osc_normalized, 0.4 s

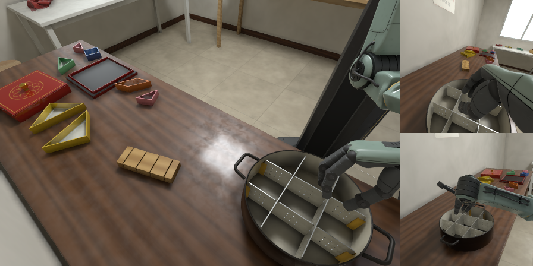R 484 310 174, 47 11 -88, 43 -89 12, 25, tips 19 34 148, 27 79 150, 5 79 149, -17 78 145. Base. Camera 819 353 596, -28 -60 -75, -89 45 -3

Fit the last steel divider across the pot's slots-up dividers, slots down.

[-0.001, 0.000, 0.130, 0.000, 0.000, 0.000, -0.05, 0.000, -0.091, 0.000, 0.002, 0.090, 0.000, 0.000, 0.090, 0.000, 0.000, 0.098, 0.000, 0.000, 0.000, 0.000]
